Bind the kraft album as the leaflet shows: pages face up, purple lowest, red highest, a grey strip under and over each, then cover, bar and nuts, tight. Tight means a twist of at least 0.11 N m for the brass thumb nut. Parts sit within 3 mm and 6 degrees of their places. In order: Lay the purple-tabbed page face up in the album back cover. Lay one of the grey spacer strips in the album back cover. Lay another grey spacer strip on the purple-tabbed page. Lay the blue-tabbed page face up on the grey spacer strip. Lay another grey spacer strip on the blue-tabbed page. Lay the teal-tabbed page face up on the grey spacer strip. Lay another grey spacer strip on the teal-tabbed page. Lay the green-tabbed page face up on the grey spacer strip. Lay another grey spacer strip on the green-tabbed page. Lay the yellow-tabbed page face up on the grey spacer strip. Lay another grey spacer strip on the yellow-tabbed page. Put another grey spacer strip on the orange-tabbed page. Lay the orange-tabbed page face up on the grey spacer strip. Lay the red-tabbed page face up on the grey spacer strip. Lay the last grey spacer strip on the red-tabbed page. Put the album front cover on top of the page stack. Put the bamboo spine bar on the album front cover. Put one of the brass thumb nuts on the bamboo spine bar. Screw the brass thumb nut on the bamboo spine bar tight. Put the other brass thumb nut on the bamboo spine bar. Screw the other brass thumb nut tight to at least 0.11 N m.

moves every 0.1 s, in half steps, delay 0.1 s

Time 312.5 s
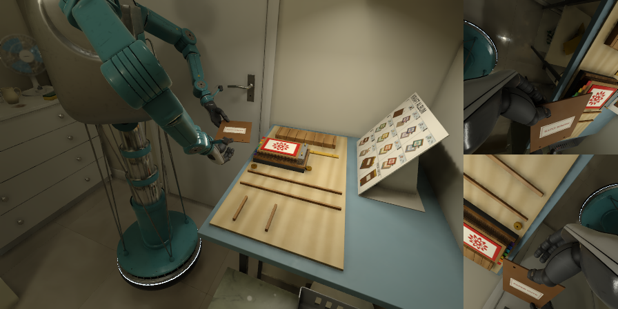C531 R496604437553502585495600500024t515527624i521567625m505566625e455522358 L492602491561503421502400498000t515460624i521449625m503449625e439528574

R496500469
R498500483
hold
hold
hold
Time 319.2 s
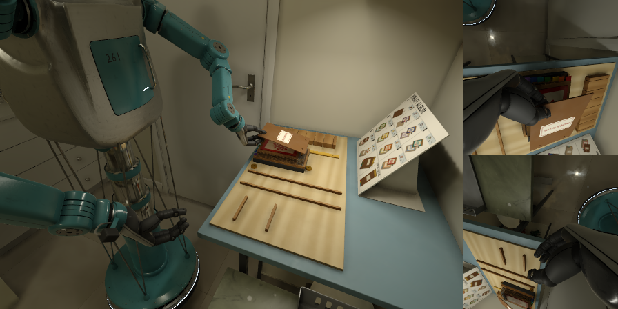C531 R466604349586502550496600502024t515527624i521567625m505566625e391520302 L528602457592514537519402492000t515460624i521449625m505449625e481534493

L500506500
L500506500
L500508500
L498508499
L498506499
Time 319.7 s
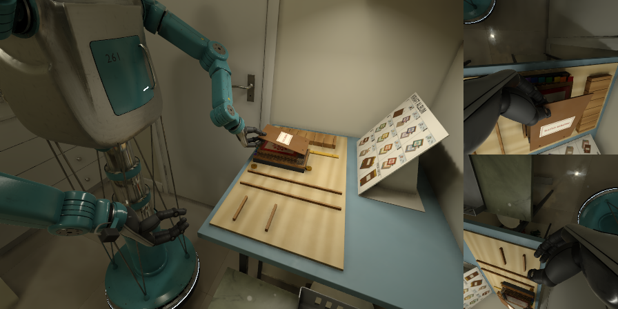C531 R466604349586502550496600502024t515527624i521567625m505566625e391520302 L529603457592515536519402492000t515460624i521449625m505449625e480535493

L500504500
hold
L499502502
hold
L498502499
L499502497
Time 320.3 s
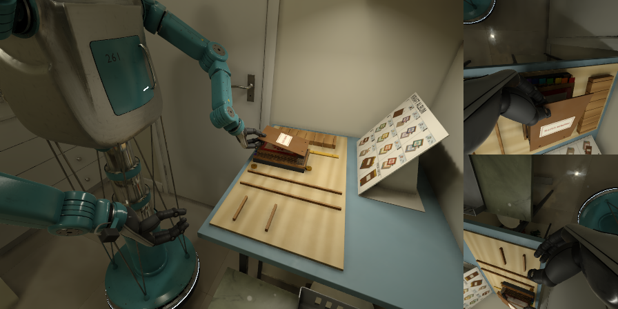C531 R466604349586502550496600502024t515527624i521567625m505566625e391520302 L528605457592515536519402492000t515460624i521449625m505449625e480535493

hold
L502500501
L504502502
L502506501
L498510499
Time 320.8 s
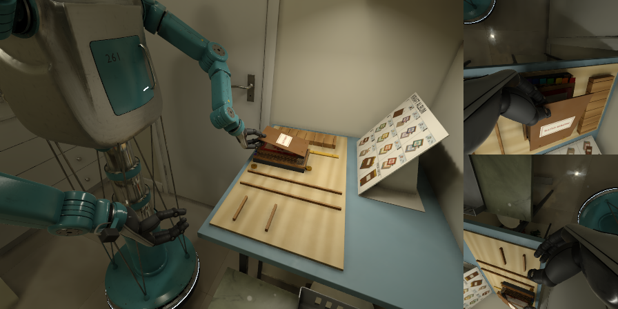C531 R466604349586502550496600502024t515527624i521567625m505566625e391520302 L529605457592515536519402492000t515460624i521449625m505449625e480536492

L498508499
L500504500
hold
hold
hold
Lt501480492i499513494m500509495
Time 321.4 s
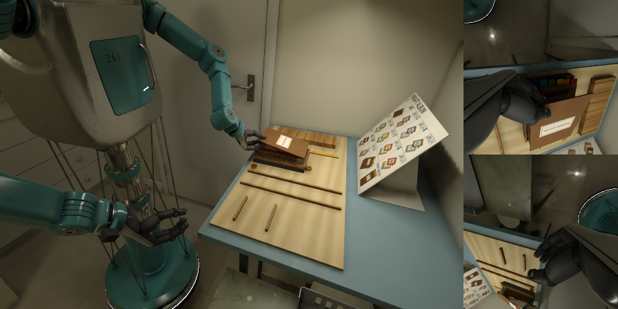C531 R466604349586502550496600502024t515527624i521567625m505566625e391520302 L528607457592515536519402492000t515460624i521449625m505449625e479536492

Lt500499500i500501500m500501500
Lt500501500i499499500m500499500
Lt500501500i499498500m500498500
Lt500501499i499498499m500498499
Lt500501499i500497499m500497499
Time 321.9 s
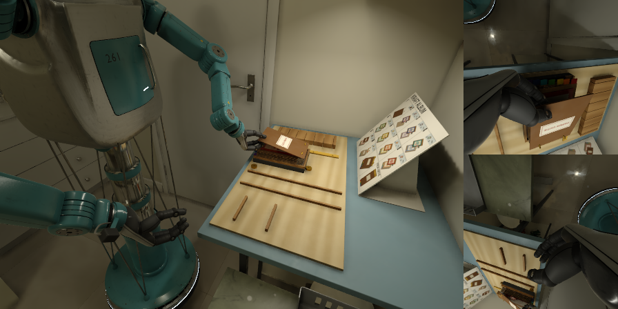C531 R466604349586502550496600502024t515527624i521567625m505566625e391520302 L528607457592515536519402492002t515463624i521447625m504446625e479536492

Lt500508500i500490500m501490500
Lt500507500m500491500
Lt500504501
Lt500501500
Lm499497501
L500502500499500502500
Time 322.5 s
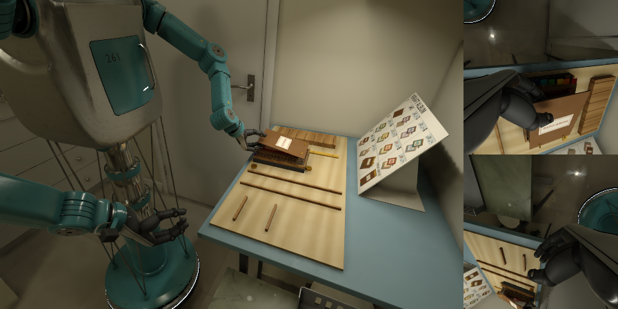C531 R466604349586502550496600502024t515527624i521567625m505566625e391520302 L528606457592515536519402492017t515470624i521437625m504438624e479536492

L499502502497498505500
L501502503497498510500m500497501
L501500503495498513500
L501500503494498517500
L501500503492498520500
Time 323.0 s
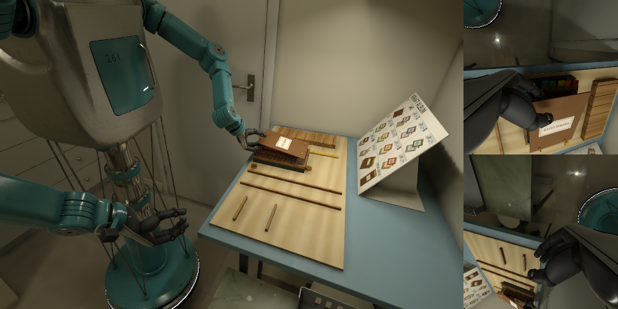C531 R466604349586502550496600502024t515527624i521567625m505566625e391520302 L528607457590522537525403495018t515470624i521436625m504436625e480535493

L498500504493496523500
L495500504493496523500m501500500
L495502506492496520500m500501499
L491502509493498519500
L484500510494498515500m500501500
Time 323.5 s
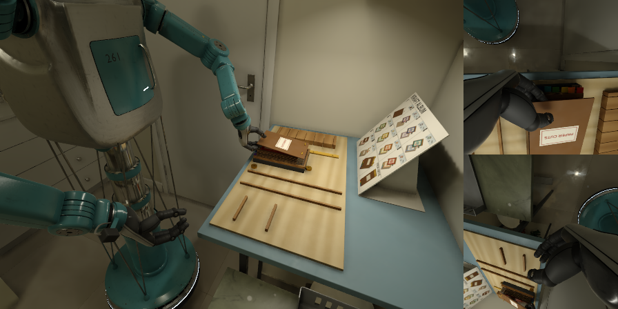C531 R466604349586502550496600502024t515527624i521567625m505566625e391520302 L527608459583541537543410503019t515470624i521436625m504436625e481533497

L477498510
L470498514498498504500
L461482518
L455456522497496501500
L470450514489482499500
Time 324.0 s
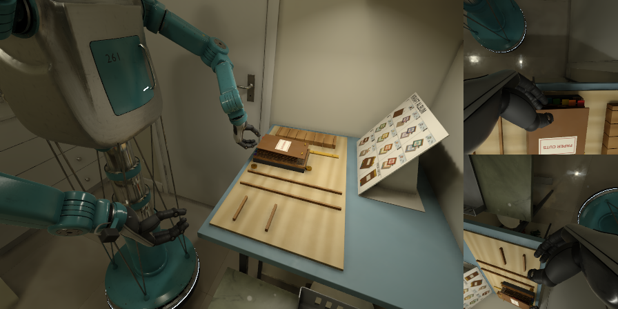C531 R466604349586502550496600503024t515527624i521567625m505566625e391520302 L519605462579548537550413506018t515470624i521436625m504436626e481531506

L507468499475458496500
L533486488465440493500e502496501
L540496487461434493500
L536498491459432492500
L528498499458432494500
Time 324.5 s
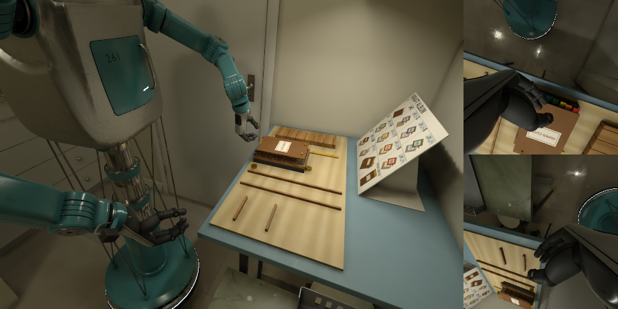C531 R466604349586502550496600503024t515527624i521567625m505566625e391520302 L522600462561557554534419547018t515470624i521436625m504436626e480530509

L519498503458432494500
L515498506459432492500
L513498509459430492500
L510498512457430491500
L506498514457432491500
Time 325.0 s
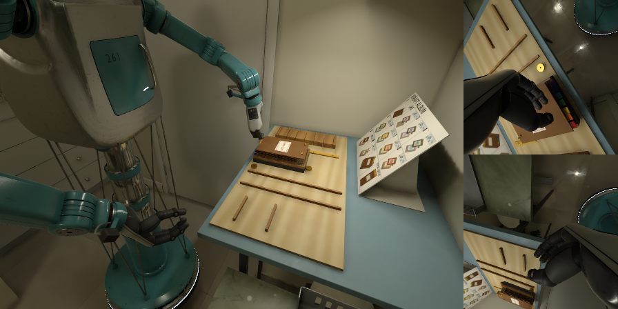C531 R466604349586502550496600502024t515527624i521567625m505566625e391520302 L525600463532575558493440580018t515470624i521436625m504436626e477532514

L502498517456432493500
L500496518458432494500
L495498522459430492500e462506548
L487498525459432492500
L474498529459434492500
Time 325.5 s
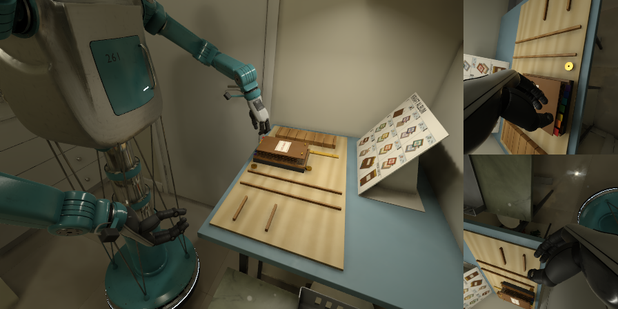C531 R466604349586502550496600502024t515527624i521567625m505566625e391520302 L524600467505594534434477572018t515470624i521436625m504436626e466535529

L462500534462438494500
L453500539464442495500
L453506534471452496500
L461516527478464495500
L476522517486476497500
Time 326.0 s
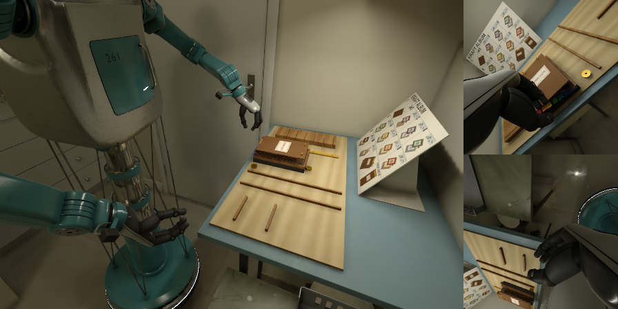C531 R466604349586502550496600502024t515527624i521567625m505566625e391520302 L515600474499600506407497538018t515470624i521436625m504436626e453535540

L489524508
L497520501
hold
hold
hold
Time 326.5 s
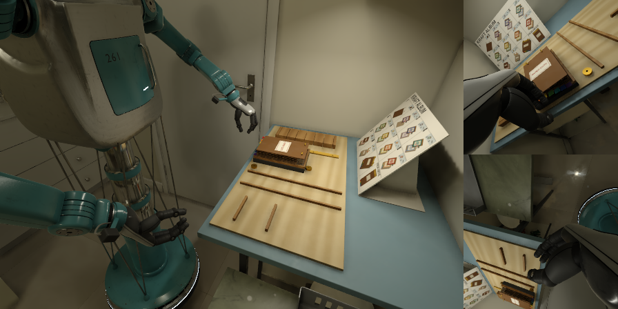C531 R466604349586502550496600502024t515527624i521567625m505566625e391520302 L512605476500600500404500528018t515470624i521436625m504436626e448537542

hold
L500500500 B502502493
B506504480
B511506466
B515508454
B519511443
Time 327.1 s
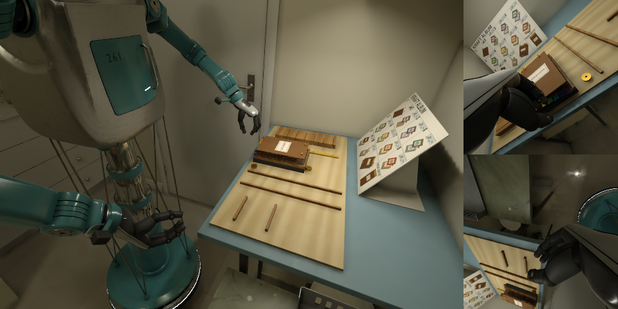C531 R464604346589502545497600503024t515527624i521567625m505566625e387520303 L516605471500600500406500533018t515470624i521436625m504436626e457537539

B521512435
B523512429
B524513426
B524513426
B523512430
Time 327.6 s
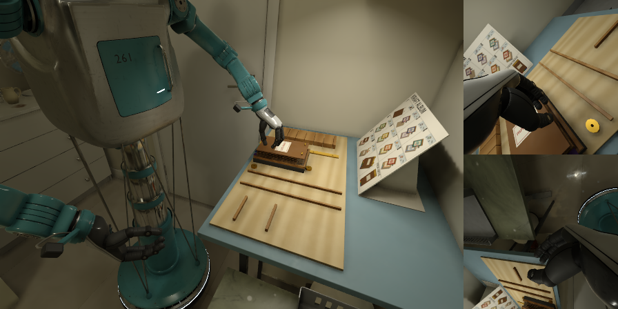C531 R452604332598502519497600504024t515527624i521567625m505566625e364520313 L537605437500600500418500558018t515470624i521436625m504436626e502537517

B521511436
B518510444
B514508454
B510506466
B506504480
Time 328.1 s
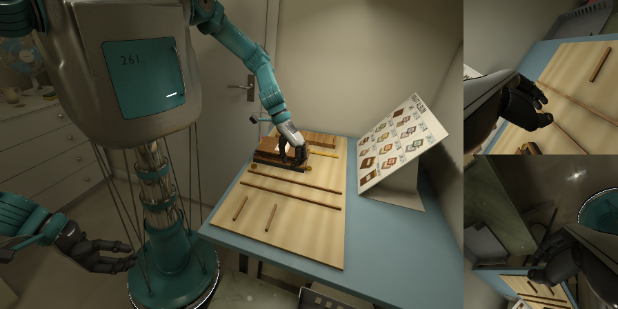C531 R441604324600502498498600504024t515527624i521567625m505566625e352520323 L546605408500600500433500574018t515470624i521436625m504436626e527537496

B502502493
hold
hold
hold
hold
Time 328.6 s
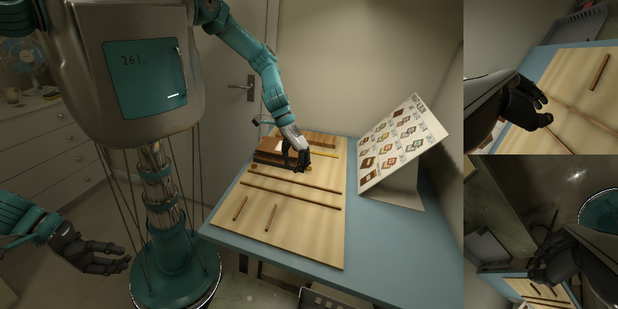C531 R439604324600502496498600504024t515527624i521567625m505566625e351520324 L546605406500600500434500575018t515470624i521436625m504436626e529537495

hold
Lt500502501i500497501m500502499
Lt499513502i498485503m500511490
Lt499527502i496470502m501521472
Lt500535499i495465498m501515461
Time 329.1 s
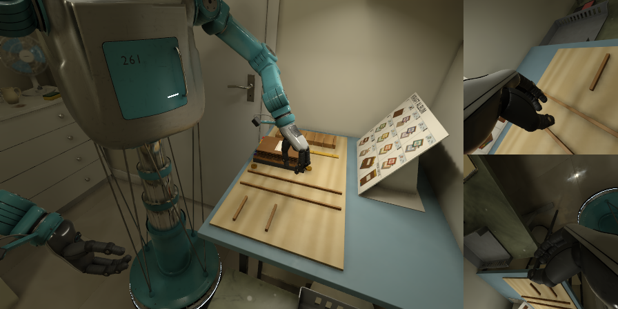C531 R439604324600502496498600504024t515527624i521567625m505566625e351520324 L546605406500600500434500575027t515478626i520426628m504445618e529537495

Lt501529496i496475495m501506464
Lm501500479
Lt500507498
Lm500500497
Lt500501500
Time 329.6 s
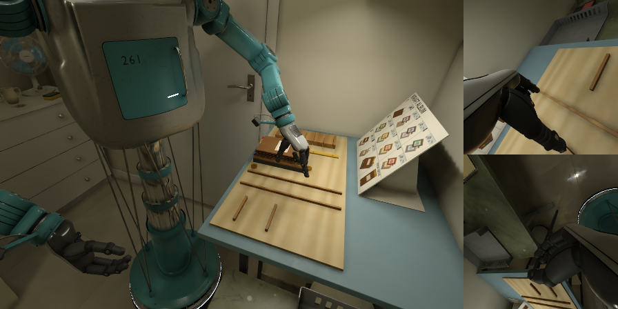C531 R440604324600502496498600504024t515527624i521567625m505566625e351520324 L546605406500600500434500575070t515512623i516398625m506456575e529537495

Lm500500499
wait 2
L504502502500496500500t500492502i499503501
L510502507500490500500t500487502i499509501
L518506514500480500500t500486500i500511500
L528508519500470500500t500489496i500510497
L538512526500458500500t500491491i500509490
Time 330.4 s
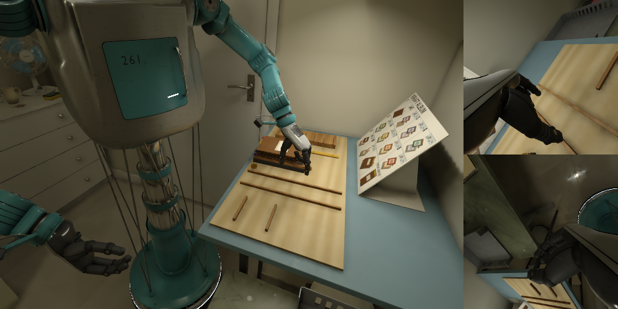C531 R440604324600502496498600504024t515527624i521567625m505566625e351520324 L549606408500600500427500568050t515498624i515409626m506456574e528537495

L547514531500450500500t501488484i501511483
L551518535500444500500t500490486i501510486
L555518537501442498500t500489491i501510492
L554516539501440498500t501490497i501510498
L553516541500440500500t501495499i501505500e492518480
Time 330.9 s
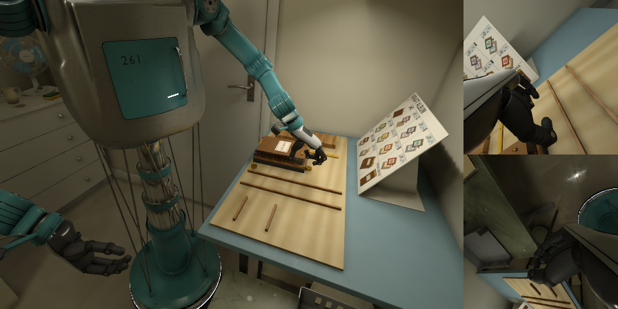C531 R440604324600502496498600504024t515527624i521567625m505566625e351520324 L562610416500600500404500528024t516481607i516426608m506456574e524542494

L551516544500442500500i501505500e495514479
L551516549501444498500e495514479
L549516554501444498500t500499500e496512482
L546516560500446500500t500497500
L544514563502446501500t501496500
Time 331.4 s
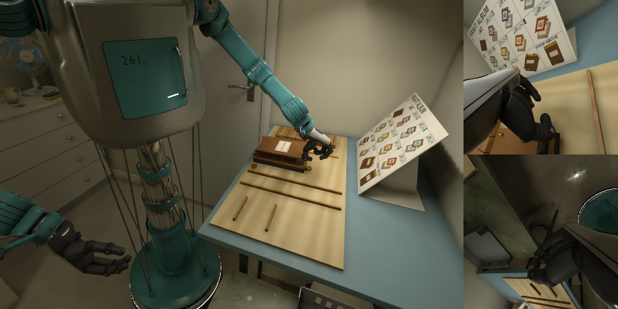C531 R440604324600502496498600504024t515527624i521567625m505566625e351520324 L575614429500600500403500476017t517476607i518433608m506456574e523546489

L542514567502448501500t500499499i500503499
L540514570501448498500t500495498i501507497m500500497
L541514573501450498500t500500499i500501500m500500499
L539514574501450498500t500500501i499497501m500500501
L539514572501450498500t500501501
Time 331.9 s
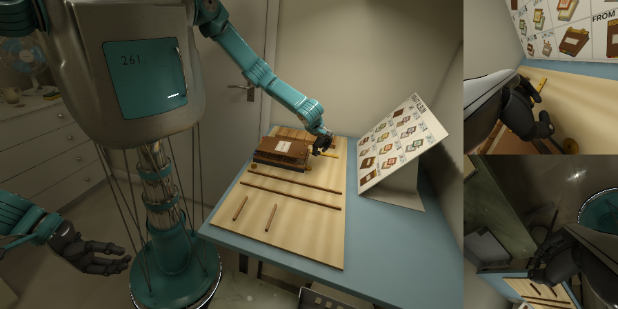C531 R439604324600502496498600504024t515527624i521567625m505566625e351520324 L586618447500600500424500435011t517472605i518436607m506456573e522548486

L539514572500450500500
L538514567500454500500
L530514556502460501500
L523514543503470499500
L512518524501484498500
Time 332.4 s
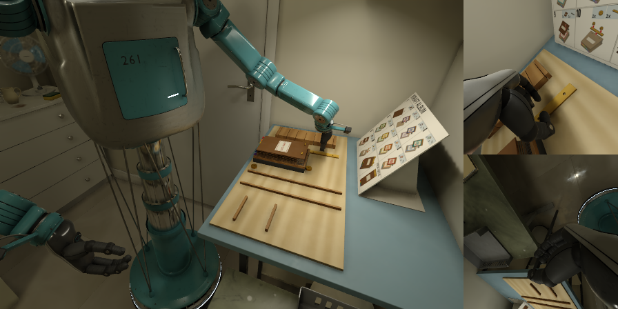C531 R440604324600502496498600504024t515527624i521567625m505566625e351520324 L595621464499600500457499410013t517473606i517433608m506456574e526547478

L503518511501494498500
L501512503
hold
hold
hold
L500508500
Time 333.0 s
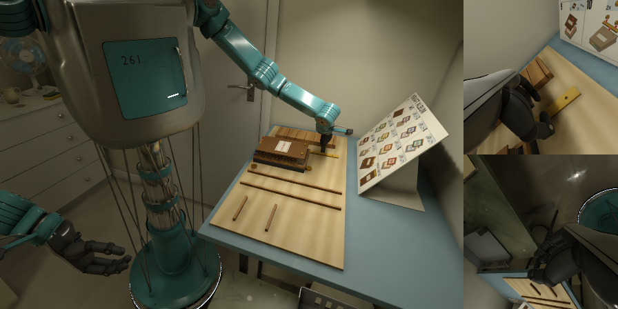C531 R440604324600502496498600504024t515527624i521567625m505566625e351520324 L596624466500600500461500408013t517473606i517433608m506456574e527546474

L500516500
L501522498
L502524501
L501522498
L500518500
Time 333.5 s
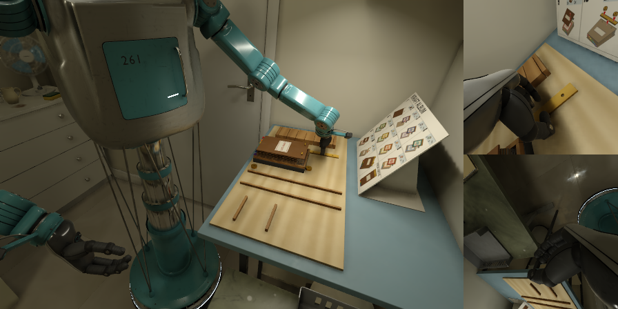C531 R440604324600502496498600504024t515527624i521567625m505566625e351520324 L597628466500600500461500408013t517473606i517433608m506456574e527546470

L500512500
L500510500
hold
hold
hold
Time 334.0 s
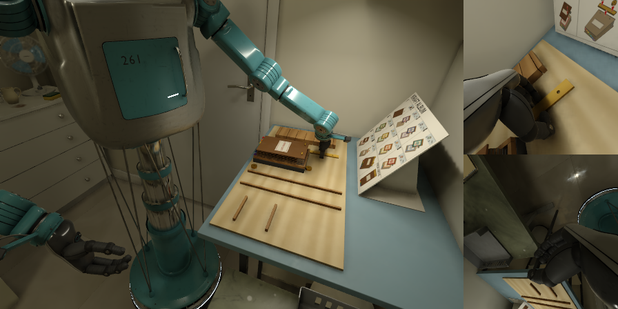C531 R439604324600502496498600504024t515527624i521567625m505566625e351520324 L597631466500600500461500408013t517473606i517433607m506456574e528546465

Lt501495500i501505500
L499502502
Lt500496500
Lt500502500i499500500
Lt500500499i500502499m500500499
Lt500499499i500503499m500500497
Lt500497499
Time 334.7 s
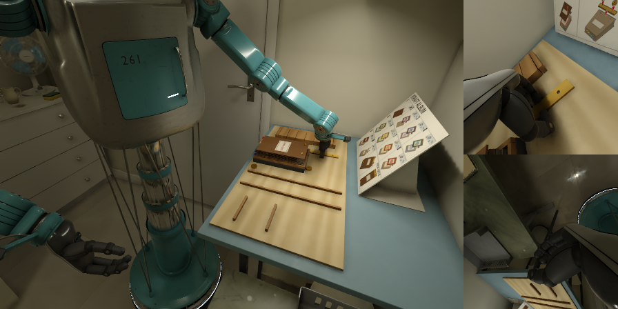C531 R440604324600502496498600504024t515527624i521567625m505566625e351520324 L597632466500600500461500408009t518471606i518437607m506456574e528546466

Lt500497499i500503499m500500497
Lt500496499i501504499m500500497
Li501505499m500500497
Lt500495498i501506498m500500497
hold
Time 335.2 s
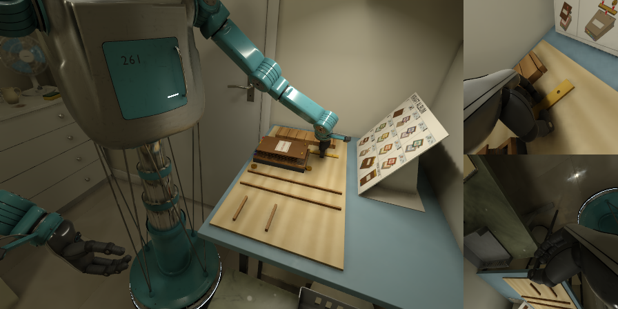C531 R439604324600502496498600504024t515527624i521567625m505566625e351520324 L597631466500600500461500408008t518470606i518437608m506456569e528546466

L500498500t500494498m500500497
L500494500
L500486500m500500497
L500478500
L500476500
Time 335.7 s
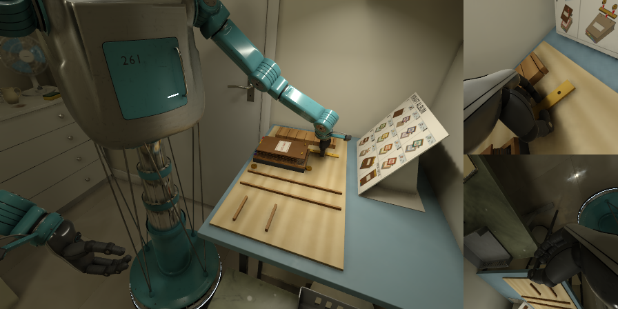C531 R440604324600502496498600504024t515527624i521567625m505566625e351520324 L597630466500600500461500408008t518470607i518437608m506456564e527546468

L502476501m500499499
L500480500
L500484500
L499490502
hold
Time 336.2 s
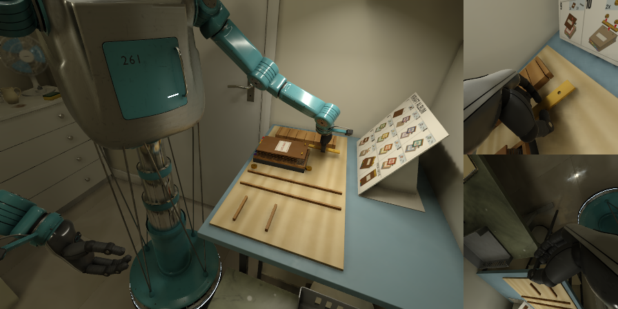C531 R439604324600502496498600504024t515527624i521567625m505566625e351520324 L596624466500600500461500408009t518470607i518437608m506455563e527546474

hold
L501500498
hold
L500498500
L500490500
L500480500
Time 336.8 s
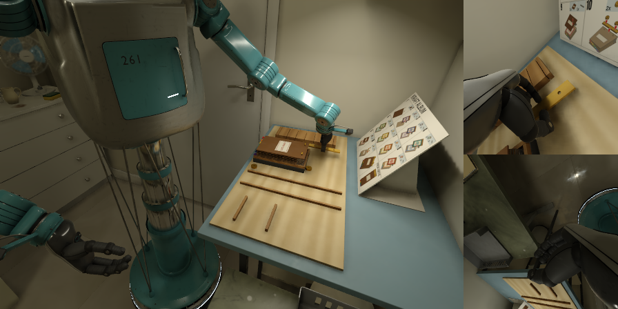C531 R440604324600502496498600504024t515527624i521567625m505566625e351520324 L596624466500600500461500408009t518470607i518437608m506455563e527546474

L500460500500502500500e505490534
L496444498499506502500
L488440494500522504500
L475452487499542506500
L464470482499556506500
